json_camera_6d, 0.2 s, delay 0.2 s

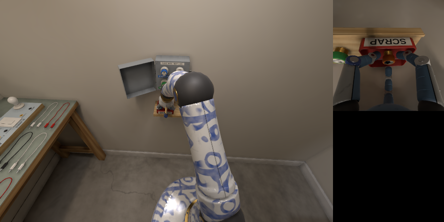R -7 -35 905, -6 23 97, -84 -53 7, 42, tips 0 -29 146, 25 15 146, -25 15 147. Base. Camera 676, 0 -68 -73
{"arm": {"position": [-0.007, -0.035, 0.905], "rotation": [-0.536, 0.812, -0.231, -0.842, -0.535, 0.073], "gripper": 0.042, "thumb": [0.000, -0.029, 0.146], "index": [0.025, 0.015, 0.146], "middle": [-0.025, 0.015, 0.147]}, "base": [0.000, 0.000, 0.000]}

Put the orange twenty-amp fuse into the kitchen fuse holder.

{"arm": {"position": [0.000, -0.038, 0.866], "rotation": [-0.557, 0.827, -0.075, -0.818, -0.562, -0.118], "gripper": 0.041, "thumb": [0.000, -0.028, 0.147], "index": [0.025, 0.014, 0.147], "middle": [-0.024, 0.014, 0.147]}, "base": [0.000, 0.000, 0.000]}
